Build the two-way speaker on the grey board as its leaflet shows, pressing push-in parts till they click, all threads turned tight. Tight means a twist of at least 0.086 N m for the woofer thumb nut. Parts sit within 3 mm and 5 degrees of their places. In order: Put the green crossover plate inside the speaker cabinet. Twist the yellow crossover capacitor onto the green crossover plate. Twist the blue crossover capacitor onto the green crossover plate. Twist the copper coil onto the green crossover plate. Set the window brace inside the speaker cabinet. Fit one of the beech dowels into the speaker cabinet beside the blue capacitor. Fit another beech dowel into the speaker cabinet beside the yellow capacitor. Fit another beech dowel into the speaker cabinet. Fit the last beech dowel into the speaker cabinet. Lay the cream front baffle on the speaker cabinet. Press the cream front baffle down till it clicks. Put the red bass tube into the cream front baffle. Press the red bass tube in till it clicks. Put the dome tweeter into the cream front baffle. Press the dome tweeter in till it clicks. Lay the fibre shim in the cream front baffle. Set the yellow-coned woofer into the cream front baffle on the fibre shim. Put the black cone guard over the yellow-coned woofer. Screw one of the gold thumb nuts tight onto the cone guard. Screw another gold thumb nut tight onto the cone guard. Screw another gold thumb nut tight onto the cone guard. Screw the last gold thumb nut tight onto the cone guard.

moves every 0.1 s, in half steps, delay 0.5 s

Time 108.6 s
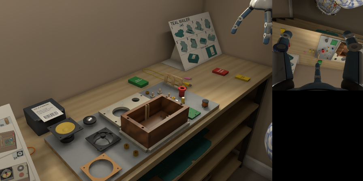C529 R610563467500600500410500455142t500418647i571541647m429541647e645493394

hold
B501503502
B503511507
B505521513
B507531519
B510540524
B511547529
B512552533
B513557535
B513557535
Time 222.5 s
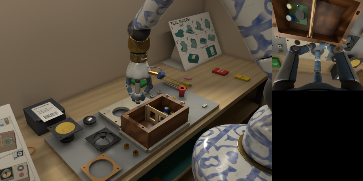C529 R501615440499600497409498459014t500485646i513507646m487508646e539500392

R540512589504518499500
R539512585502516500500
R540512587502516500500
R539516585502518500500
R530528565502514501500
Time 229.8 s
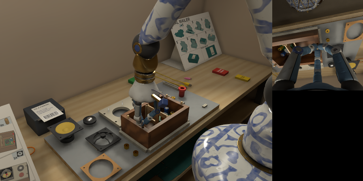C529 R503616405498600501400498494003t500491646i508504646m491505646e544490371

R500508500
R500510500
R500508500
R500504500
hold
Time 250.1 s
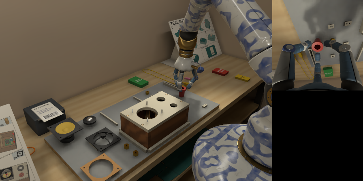C529 R551630488500600500400500495041t500472646i525514646m476514647e553518424

Rm504497500
Rt500505500i496498500m504497500
Rt500505500i496498500m505497500
Rt500501500i499499500m502499500
Rt500506497i492495496m508495496
Rt500511494i485491492m515491491
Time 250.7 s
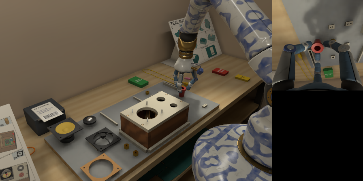C529 R551631488500600500400500495035t500475646i522513646m478513647e553518424

Rt500515493i481489490m519489489
hold
Ri481490490
Rm517491491
hold
hold
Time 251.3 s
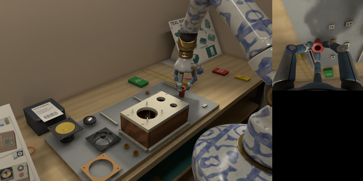C529 R551631488500600500400500495029t500477646i520511646m481511646e553518424

R500488500
R500472498
R499446494
R494426485e497458464
R485432456
R476448428
R471460415
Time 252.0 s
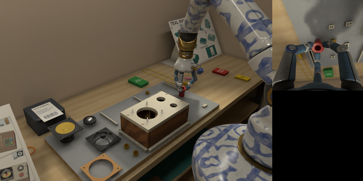C529 R551629488500600500400500495028t500478646i520511646m481510646e553516423

R472466410
R469470409
R469470409
R469468409
R472468410
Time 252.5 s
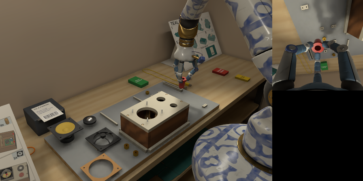C529 R547613476500600501400500495028t500478646i520511646m481510646e553502408

R470470411
R470474413
R477494432
R485514454
R492526477
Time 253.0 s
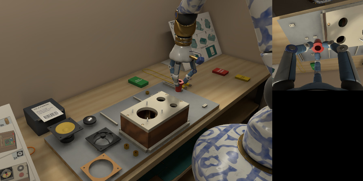C529 R540605454500600501400500495028t500478646i520511646m481510646e555491392

R498526492
hold
R500504500
hold
hold
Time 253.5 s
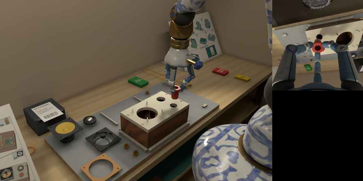C529 R533603434500600501400500495028t500478646i520511646m481510646e559486380

hold
R500504500
R500510500498500499500i481489490m517492492
R498512500496500499500
R498510500t500512495i484491491m515494493
R500510500t500509496i486492493m512495495
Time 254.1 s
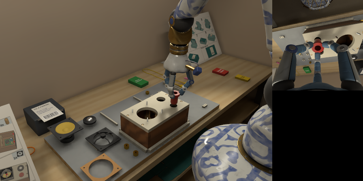C529 R533606433500600500400500495028t500478646i520511646m481510646e558486381

R500510500
R500510502
R500512500
R500512500
R500510500
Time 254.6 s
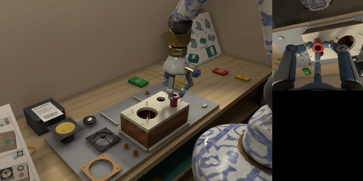C529 R532608433500600498400500495029t500478646i520511646m482511646e556487382

R502510500
R502512500
R500512500
R500510498
R500510498
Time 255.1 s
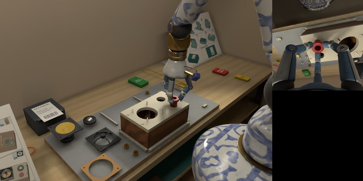C529 R532611433500600498400500495029t500478646i521511646m481511646e555489384

R500508500e488506501
R500508500t501511496i484492492m514493494
Rt501509496i486493493m512494495
hold
hold
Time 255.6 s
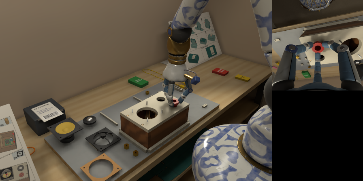C529 R532615433500600498400500495029t500478646i520511646m481511646e553490386

Rt500505498i493496497m506497497
Rt500500501i500499500m501500500
Rt500499500i501500500m499500500
Rt500498500i501501500m499501500
Ri501501500m498501500
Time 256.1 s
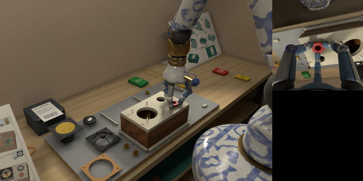C529 R532616433500600498400500495029t500478646i520512646m481511646e552490386

Rt500497500i502501500m498501500
Rt500496500i504502500m495503500
Rt500496500i503502500
hold
Rt500498500
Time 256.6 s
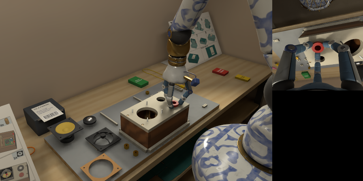C529 R532616433500600498400500495033t500476646i522513646m479512647e552490386

R500498500502500500500
R500492498
R501488496502500500500
R501486498
R500488500
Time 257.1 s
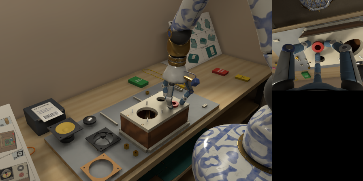C529 R532616433500600498400500495043t500471646i525515646m474515647e552490386

hold
hold
Rt500502500i498499500m503499500
Rt500507500i493496500m507496500
Rt500511500i490494500m510494500
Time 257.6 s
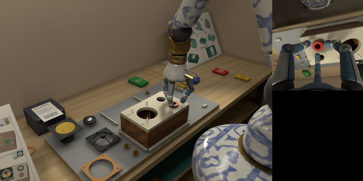C529 R532613433500600500400500495044t500470646i525515646m474515647e553489384

Rt500511500i490494500m511494500
Rt500511500i491495500m509495500
Rt500503499i495497498m506497498
Rt500501500i499499500m502499500
Rt500501500i498499499m502499499
Rt500507498i492495497m508495496
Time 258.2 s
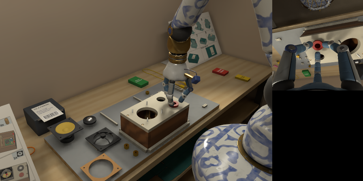C529 R532613433501600500400500495028t500478646i519511647m481511647e553489384

Rt500501500i499500500m501499500
Rt500501500i499499500m502499500
Rt500505498i494497497m507496497
Rt500501500i499500500m501500500
R500502500t500505498i493496497m506496497
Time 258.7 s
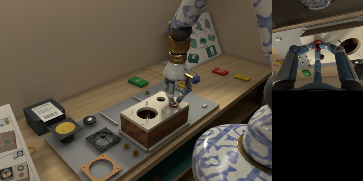C529 R532613433501600500400500495013t500485646i512507646m488507646e553489384

Rt500497502i504502502m495503502
R500506500i504502502
R500508500
R500510500
R500512500t500498501i502501501m498501501
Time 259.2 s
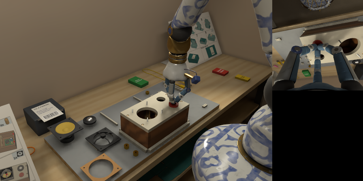C529 R532613433501600500400500495002t500490645i508504644m493504644e553489384

R500516500
R500520500t500497502i502502502m498501502
R500520500500500500500
Rt500501500i498499500m502499500
Rt500505498i493496496m507496496
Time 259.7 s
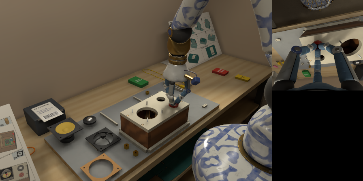C529 R533614433500600500400500495007t500489645i510506645m490506645e552489385

Rt500509496i489493493m511493493
Rt500507497i491495495
Rt500494504i505503503m495503503
R492512500t500493505
R492506500t500492505
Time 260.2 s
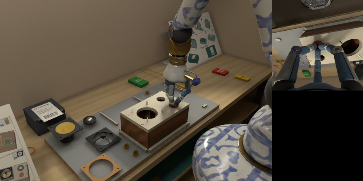C529 R533614433500600500400500495007t500489645i510506645m490506645e552490385

R494496499t500493505i504503503
R498470499t500493504i504503502m497502502
R496444499t500493503i503502501m497502501
R477438499500496502500t500499499i502501500
R453452501500492500500t500502498
